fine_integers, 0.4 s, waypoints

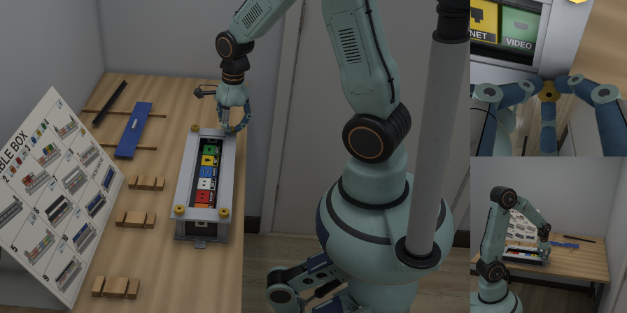R 292 -217 896, 0 0 -100, -30 -95 0, 17, tips 0 -15 146, 14 8 146, -16 9 145. Base. Camera 281 896 1620, -1 -80 -59, -100 -3 6
29222,-21659,89566,31015,-4797,-14,1735,0,-1546,14555,1355,773,14588,-1648,941,14546,0,0,0

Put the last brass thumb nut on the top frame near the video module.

29191,-21875,89537,25359,-18413,-18,244,0,-198,13859,-678,15,13412,222,-308,13339,-9,-11,-5
